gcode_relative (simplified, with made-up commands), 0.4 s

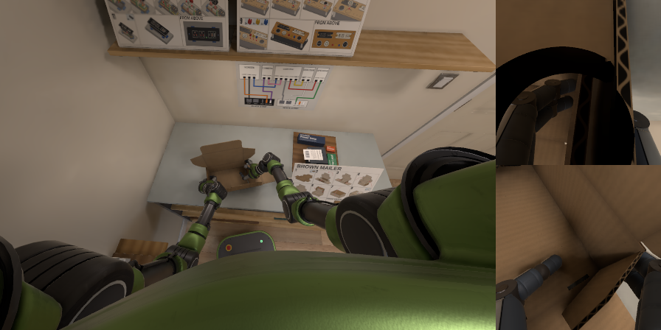R 557 -61 26, 54 55 -63, 84 -43 34, 54, tips 0 -28 143, 12 44 146, -12 43 147. L 524 150 26, 69 -2 -73, -5 100 -8, 5, tips 0 11 145, 12 -10 145, -12 -12 144. Base. Camera 87 -11 966, 46 -8 -88, -18 -98 0

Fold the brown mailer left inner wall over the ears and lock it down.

T1 G91 G1 X0.9 Y-0.1 Z-0.7 A0.0 B0.0 C0.0 S58.4
T2 G91 G1 X1.3 Y-1.0 Z14.0 A-0.2 B4.2 C-0.1 S0.5
T2 M100 (thumb) 0.0 -12.0 -7.5
T2 M100 (index) 0.0 9.6 -4.5
T2 M100 (middle) 0.0 10.0 -3.7
M100 (base) 0.0 -0.1 -0.1
